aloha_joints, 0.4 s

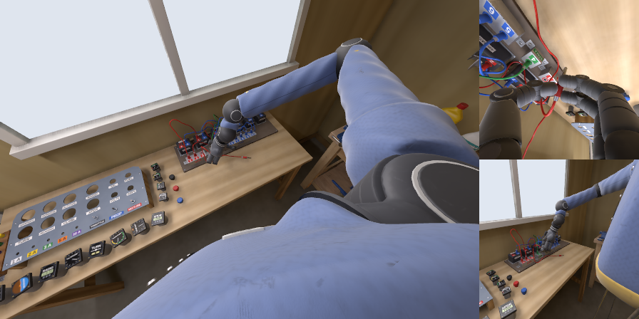R joints 83 44 -110 124 -48 -35 6, 647 -97 142, 36 26 -90, -84 50 -19, 2, tips 0 -14 159, 15 8 160, -15 13 160. Torso joints 916. Base. Head -24 57. Camera 122 -34 868, 50 -22 -84, -40 -92 0
[1.444, 0.771, -1.927, 2.172, -0.835, -0.603, 0.101, 0.01, 0.000, -0.014, 0.159, 0.015, 0.008, 0.160, -0.015, 0.013, 0.160, 0.916, 0.000, 0.000, 0.000, -0.411, 0.988]

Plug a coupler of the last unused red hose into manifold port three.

[1.370, 0.772, -1.890, 1.983, -0.509, -0.440, -0.372, 0.00, 0.000, -0.005, 0.152, 0.015, 0.007, 0.160, -0.015, 0.003, 0.155, 0.916, 0.000, 0.000, 0.000, -0.409, 0.987]
